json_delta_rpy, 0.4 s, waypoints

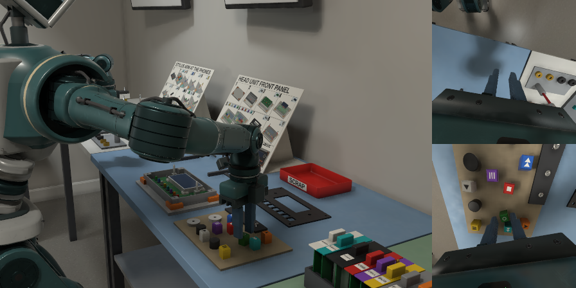R 329 -438 41, 0 -1 -100, 99 11 0, 27. L 401 353 130, -1 0 -100, 19 98 0, 23. Base. Camera -311 -1129 507, 61 75 -27, 78 -63 0

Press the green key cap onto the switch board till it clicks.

{"right": {"position": {"x": 0.4, "y": 0.9, "z": -13.1}, "rotation": {"roll": 0.0, "pitch": -0.1, "yaw": 0.0}}, "base": {"forward": -0.1, "left": -0.1, "turn_left": 0.0}}
